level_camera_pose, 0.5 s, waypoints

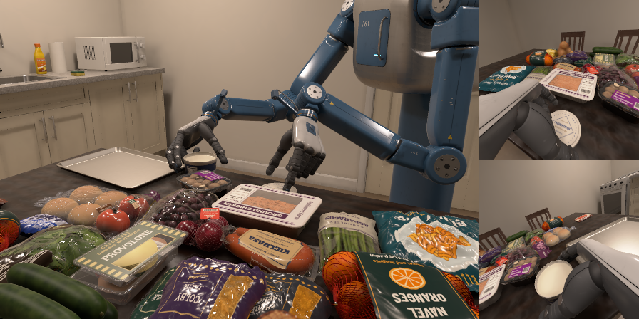R -125 380 1139, 30 59 -75, -93 0 -37, 126, tips 22 -8 177, 34 140 178, 9 140 178, -14 57 94, -30 56 85. L 111 391 1023, -49 86 -14, -25 1 97, 85, tips 22 7 177, 22 -138 178, 9 -62 105, -14 -57 94, -30 -56 84. Camera 1195, 0 31 95, 100 0 0
R469595535530559425407500463126t500500500i500500500m500500500r500500500l500500500 L528598506451586486475501597085t500500500i500500500m500500500r500500500l500500500

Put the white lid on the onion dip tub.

Rl501500500 L528603506451586486475501597083t500498500m500500501r500499500l500500501
